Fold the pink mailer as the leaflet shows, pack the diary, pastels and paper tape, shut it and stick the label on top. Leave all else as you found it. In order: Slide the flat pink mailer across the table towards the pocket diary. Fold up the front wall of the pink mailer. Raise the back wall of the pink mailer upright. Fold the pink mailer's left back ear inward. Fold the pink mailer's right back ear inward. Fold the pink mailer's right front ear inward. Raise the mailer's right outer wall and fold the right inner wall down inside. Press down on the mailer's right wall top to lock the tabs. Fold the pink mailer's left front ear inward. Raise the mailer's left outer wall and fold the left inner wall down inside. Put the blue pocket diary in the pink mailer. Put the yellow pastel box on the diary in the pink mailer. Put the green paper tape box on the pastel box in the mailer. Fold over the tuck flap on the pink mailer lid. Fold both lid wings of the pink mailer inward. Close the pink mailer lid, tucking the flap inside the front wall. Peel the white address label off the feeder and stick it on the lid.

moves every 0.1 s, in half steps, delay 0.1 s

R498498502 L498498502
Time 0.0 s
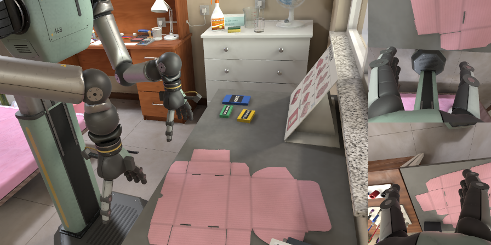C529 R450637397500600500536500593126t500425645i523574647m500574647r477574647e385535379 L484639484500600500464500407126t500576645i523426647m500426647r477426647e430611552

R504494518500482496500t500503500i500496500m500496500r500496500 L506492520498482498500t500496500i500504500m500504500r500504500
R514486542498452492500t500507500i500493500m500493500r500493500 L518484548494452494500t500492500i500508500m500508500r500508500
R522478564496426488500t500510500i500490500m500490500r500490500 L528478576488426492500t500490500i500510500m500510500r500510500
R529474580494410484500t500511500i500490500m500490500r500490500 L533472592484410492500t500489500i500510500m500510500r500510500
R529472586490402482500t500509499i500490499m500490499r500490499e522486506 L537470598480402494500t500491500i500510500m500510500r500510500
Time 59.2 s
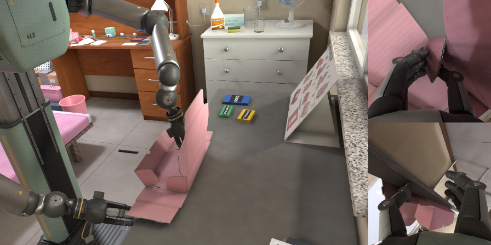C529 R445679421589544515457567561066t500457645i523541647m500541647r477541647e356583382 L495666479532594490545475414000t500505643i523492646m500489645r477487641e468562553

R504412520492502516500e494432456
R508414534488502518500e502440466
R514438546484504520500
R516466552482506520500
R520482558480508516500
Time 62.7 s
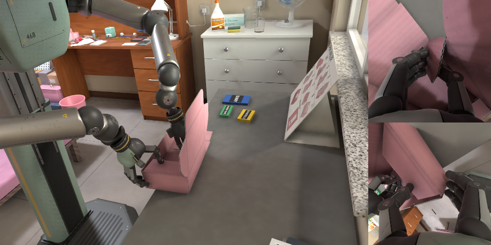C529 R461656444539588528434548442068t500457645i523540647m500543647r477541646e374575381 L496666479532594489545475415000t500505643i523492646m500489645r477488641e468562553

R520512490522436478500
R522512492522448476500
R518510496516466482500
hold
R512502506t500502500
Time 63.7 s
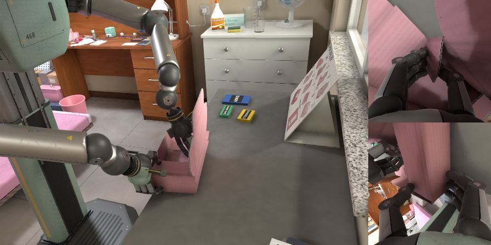C529 R465658442529573561480567429067t500458645i523541647m500543646r477541646e378573381 L496666479533594490546475415000t500505643i523491646m500489645r477490641e468563553

R508494496476490496500
R506492492476488496500
R506492490482488498500m500496500
R512498490492490502500m500499500r500500499
R520502492504492502500t500501500m500501500
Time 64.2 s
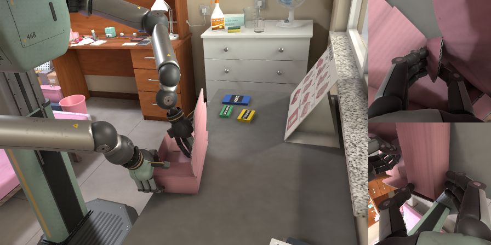C529 R466656440525582552488556418064t500458645i523541647m500539647r477541648e382570381 L496666479533594490546474415000t500505644i523490646m500489645r477490641e468563553

R520502494510494502500
R514504496512498500500
R508506500518502500500
R500508504520504500500
R498506504514504500500
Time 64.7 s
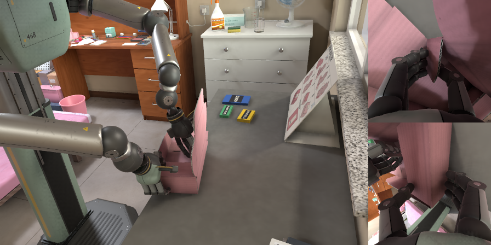C529 R470657438522577560490563423065t500457645i523541647m500540647r477541647e387570384 L496666479533594490546474415000t500505643i523490646m500489645r477490641e468563553

hold
R500500502
Rr500499500
Rt500501500i500498500m500498500r500500499
R500502500496500500500i500495500m500495500
R502502500492498502500t500501500
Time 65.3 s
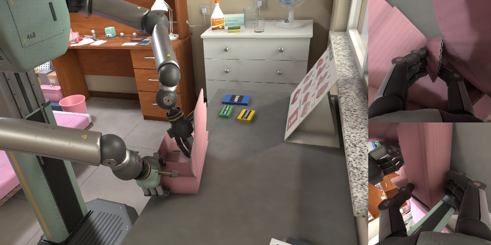C529 R470658439523573565489568428065t500457645i523541647m500540647r477542647e386572384 L496666479533594490546474415000t500505643i523490646m500489645r477490641e468563553

R502504498488498502500t500501500i500495500m500500499
R502504498488498502500i500495500r500500501
R500506498486498504500i500495500m500502500
R500506498486498504500t500501500i500495500
R500504498488500502500i500495500
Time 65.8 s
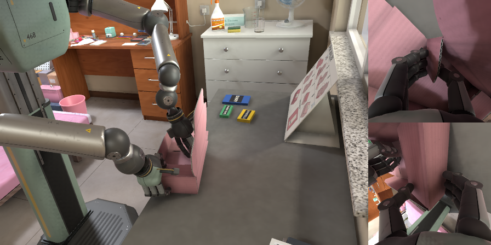C529 R470659438520580557489559420065t500457645i523533647m500539647r477542647e389570385 L496666479533594490546474415000t500505643i523490646m500489645r477490641e468563553

R500504500488500502500t500501500i500495500
R500504500488500502500t500501500i500495500
R500504500488502502500t500501500i500495500
R500504500488502502500i500495500
R500502502490500502500t500501500i500495500
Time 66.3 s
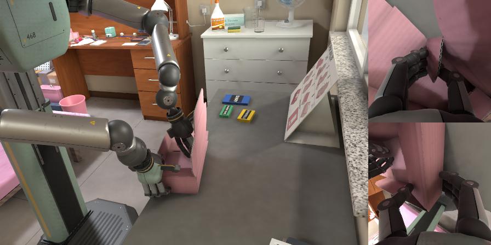C529 R470660437519585549488551415066t500456645i523527647m500539647r477542647e390569385 L496666479533594490546474415000t500505643i523490646m500489645r477490641e468563553

R500502502490500502500i500495500
R500504502490502502500i500498500
R500504500488502502500t500507500i500497499m500497500r500497500
R500504500488500502500i500498499
R500504502488500502500i500498499m500497499
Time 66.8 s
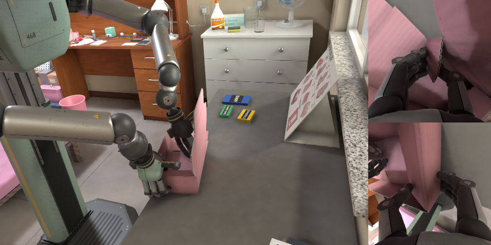C529 R470660437518590541487543411066t500456645i523523647m500539647r477541647e392568386 L496666479533594490546474415000t500505644i523490646m500489645r477490641e468563553

R500502502488500502500t500506499i500497499m500497499r500497499
R500502500488500502500t500506500i500497500m500497500r500497500
R500504498488502502500i500496500m500497500r500497500
R500504498488502502500t500505500i500496500r500497500
R500502500488502502500t500505500i500496500m500497500r500497500
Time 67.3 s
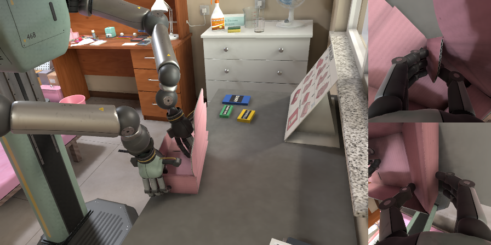C529 R471661437516594531486533407056t500461645i523520646m500534646r477537647e395567388 L496666479533594490546474415000t500505644i523490646m500489645r477490641e468563553

R500502500488500504500t500506500m500497500
R500502500488500504500i500497500r500497500
R500502500488502502500t500506500i500496500m500497500
R500502500490502502500i500496499r500497499
R500502500492500502500t500505499i500496499m500497500r500497499
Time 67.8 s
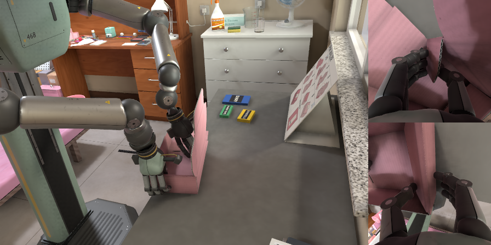C529 R471661436514597521484523404049t500465645i523516646m500531646r477533647e399566390 L496666479533594490546474415000t500505644i523490646m500489645r477490641e468563553

R500502498492500500500t500506499i500495499m500497500r500497500
R500502498490500500500t500507499i500495499m500497500r500497500
R500502498490500502500t500507499i500495499m500497500r500497500
R500502498492500502500t500508499i500495499m500496500r500496500
R500502498494500502500t500509498i500494498m500496499r500496499
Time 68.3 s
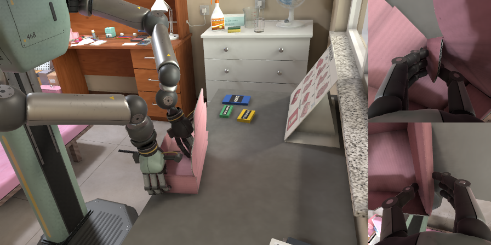C529 R470662436513598513484515402041t500468644i523513646m500527646r477529646e401565392 L496666479533594490546474415000t500505644i523490646m500489645r477490641e468563553

R498500498494502502500t500509498i500493498m500496499r500496499
R498500500494502500500t500510498i500492498m500496499r500496499
R500500500496500500500t500510498m500496499r500496500
R500500500496498500500t500510498i500492498m500496500r500496500
Rt500511498i500490498m500496500r500496500
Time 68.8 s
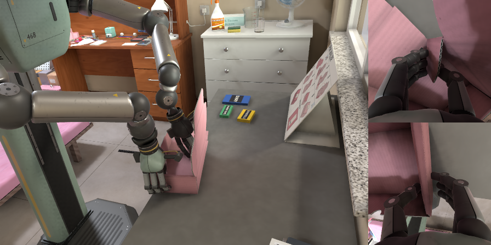C529 R470662436512599507483510402030t500474644i523510646m500521645r477524645e403565393 L496666479533594490546474415000t500505644i523490646m500489645r477490641e468563553

Rt500511497i500489497m500496500r500496500
Rt500513497i500487496m500496499r500496499
Rt500514496i500486495m500496499r500496499
Rt500515496i500485495m500496499r500496499
Rt500516495i500484494m500496499r500496499
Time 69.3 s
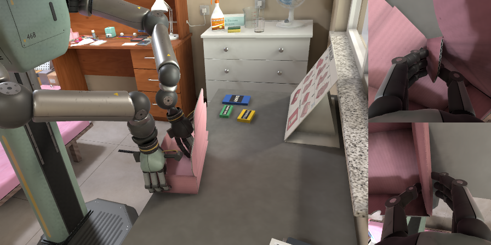C529 R470662436512599506483508402023t500475644i523510647m500516645r477518645e403565394 L496666479533594490546474415000t500505644i523490646m500489645r477490641e468563553

Rt500517494i500483493m500496499
Rt500517494i500482493r500497499
Rt500518494i500481493m500497500r500497500
Rt500520493i500480492m500497499
Ri500479491m500496499r500497500
Rt500522492i500478490m500496498r500497499
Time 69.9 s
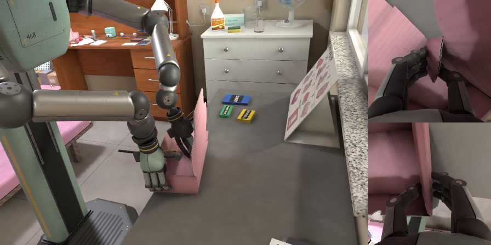C529 R470662436513599506483508402018t500476644i523510648m500512644r477513644e403565394 L496666479533594490546474415000t500505644i523491646m500489645r477490641e468563553

hold
Rt500523491i500477490m500495498r500497499
hold
R498502500500500502500t500524490i500476489m500494498r500496499
R494502502500502502500
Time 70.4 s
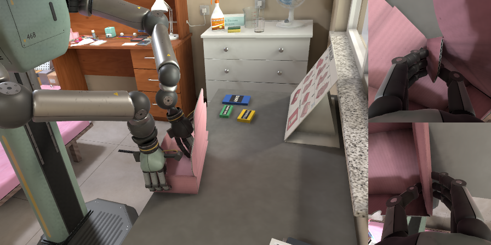C529 R470662436512599506483508402017t500477644i523510648m500511644r477512644e404565394 L496666479533594490546474415000t500505644i523491646m500489645r477490641e468563553

R488502506500506500500t500525489i500475488
R482502510500508500500
R480502514502508502500t500523490m500493498r500495498
R480502518502508502500
R482500520502508500500t500517493i500476488m500494498r500495498
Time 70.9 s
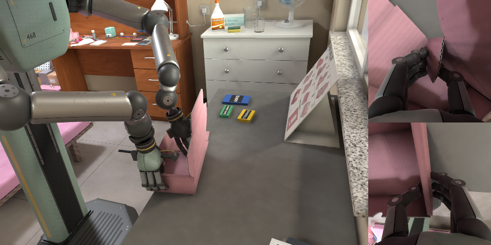C529 R468662436513599505476508403009t500483643i523508647m500510644r477511644e402566393 L496666479533594490546475415000t500505643i523491646m500489645r477489641e468563553

R486500520502508500500t500516493i500475488m500493498r500494498
R490500516
R494500514502500500500
R498500512i500475487m500493497
hold
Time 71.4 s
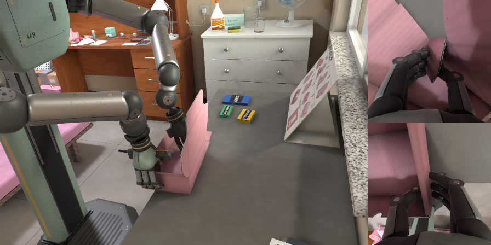C529 R465662438513599504469508405004t500486642i523506647m500508644r477509643e401567392 L495666479532594490545475414000t500505643i523492646m500489645r477488641e468562553

hold
R500504508
R500508506500496502500
R500512504
R500514502
R500514502t500516493i500475486
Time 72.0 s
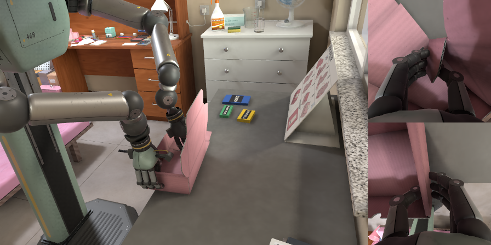C529 R465663438513599503469507405004t500485643i523505647m500507643r477509643e401567393 L495666479532594489545475414000t500505643i523492646m500489645r477488641e468562553

R500514502500498502500
hold
hold
Rt500520490i500482493m500496499r500497499
Rt500517493i500486495m500497499r500498500
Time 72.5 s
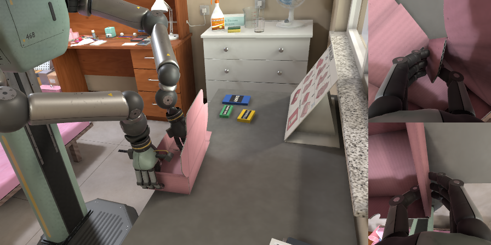C529 R465663438513599503469507405004t500485643i523505647m500507643r477508643e401567393 L495666479532594489545475414000t500505643i523492646m500489645r477488641e468562553

Rt500506498i500494498m500499500r500499500
Rt500499500i500499500m500500499r500500499
Ri500500499m500500499r500500499
Rt500499500i500500499m500501500r500501500
Rt500499500i500500499
Rt500497500i500502499m500503500r500503500
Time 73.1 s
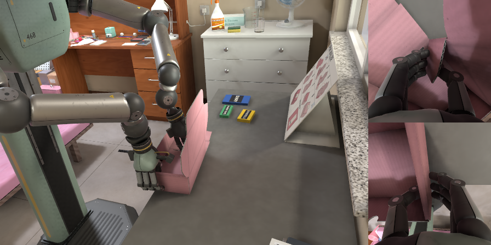C529 R465664438512599503470507405008t500483643i523507647m500508643r477509643e401568393 L495666479532594489545475414000t500505643i523492646m500489645r477488641e468562553

Rt500492501i500507500m500510502r500509502
Rt500486501i500513499m500516502r500515502
Ri500519500m500515503r500515503
Rt500492501m500511502
Rt500497501
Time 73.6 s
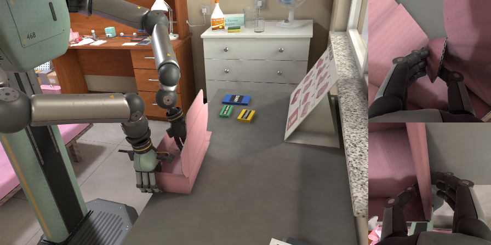C529 R465664438512599503470507405034t500471644i523522646m500523646r477524645e401568393 L495666479532594489545475414000t500505643i523492646m500489645r477488641e468562553

Rt500500501
Ri500501500
hold
hold
R500498500r500501501
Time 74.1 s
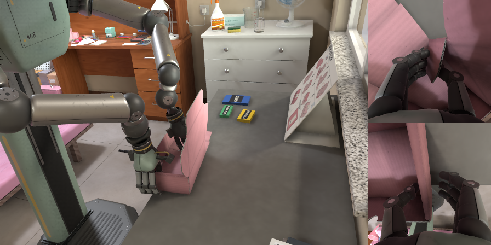C529 R465664438512599503470507405039t500470645i523528646m500527646r477527646e401568393 L495666479532594489545475414000t500505643i523492646m500489645r477488641e468562553

R500496500
R500494500
R500484500
R500468500
R500440500
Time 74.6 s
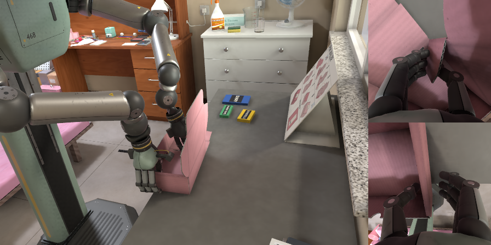C529 R465661438512599503470507405039t500470645i523528646m500527646r477528647e401566392 L495666479532594489545475414000t500505643i523492646m500489645r477488641e468562553

R500420500e512454484
R500428502500502500500e514444484
R496448500502508498500e510452486
R482468498504530494500e484478476
R470480496508558486500e460502468
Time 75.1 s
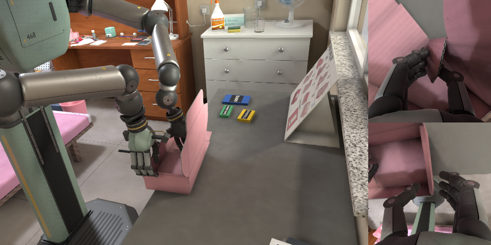C529 R464645438514599503465508407039t500470645i523528646m500527646r477528647e403556388 L495666479532594489545475414000t500505643i523492646m500489645r477488641e468562553

R460490496514578480500
R458492498520588476500
R464494500522590474500
R474498502522582474500
R484508510526580472500
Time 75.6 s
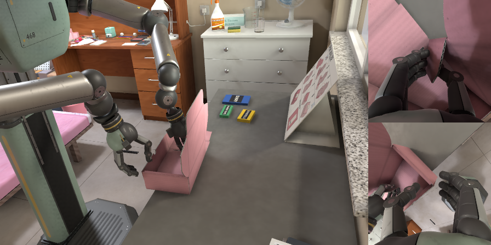C529 R455642438536593500415533458039t500470645i523528646m500527646r477528647e388560379 L495666479532594489545475414000t500505643i523492646m500489645r477488641e468562553

R492514518528582470500
R494518522528572470500
R498520524526558472500
R498522522522550474500
R500522518520542478500
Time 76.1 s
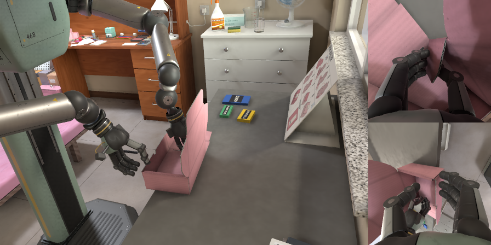C529 R453646442557582491422557526039t500470645i523528646m500527646r477528647e375571379 L495666479532594489545475414000t500505643i523492646m500489645r477488641e468562553

R502522514516532484500
R514520506510518490500
R528516498504508494500
R528516494
R516518496
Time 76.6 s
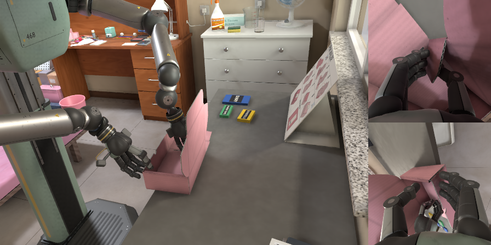C529 R457652444563577486436561547039t500470645i523528646m500527646r477529647e375574381 L495666479532594489545475414000t500505643i523492646m500489645r477488641e468562553

R506522498
R502526500
R502526498r500498499
R502528496r500499500
R502526496t500506499i500498500m500498500r500497499
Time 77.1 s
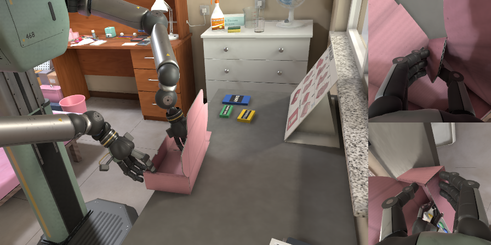C529 R458655444564575486437562547043t500467645i523528646m500527646r477529646e378574382 L495666479533594489545475415000t500505643i523492646m500489645r477488641e468562553

R504524494t500509499
hold
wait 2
R504524494
R504526494
R504528494
